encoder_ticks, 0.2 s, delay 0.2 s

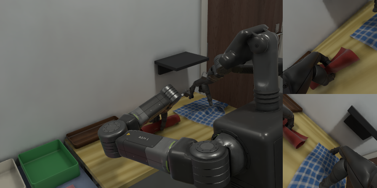R joints 106 60 -86 117 68 -74 54, 520 -236 79, 0 0 -100, 100 8 0, 96, tips 15 -13 123, 23 106 124, 6 106 125, -10 40 66, -21 39 60. L joints 92 20 -82 101 48 -89 76, 542 2 17, 0 0 -100, -100 5 0, 13, tips 15 -31 124, 24 -58 125, 6 -59 125, -10 -41 60, -21 -40 54. Torso joints 184. Base. Camera -318 650 672, 76 -50 -41, -58 -81 -8
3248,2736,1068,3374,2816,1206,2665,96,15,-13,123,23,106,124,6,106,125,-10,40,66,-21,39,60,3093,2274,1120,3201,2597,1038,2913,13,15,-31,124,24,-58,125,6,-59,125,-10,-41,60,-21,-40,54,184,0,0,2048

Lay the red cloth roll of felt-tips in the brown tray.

3249,2736,1068,3374,2816,1206,2665,96,15,-12,123,23,106,124,6,106,125,-10,41,66,-21,39,60,3097,2273,1124,3201,2602,1034,2911,0,16,-37,123,23,-55,124,6,-56,124,-10,-41,60,-21,-40,55,184,0,0,2048
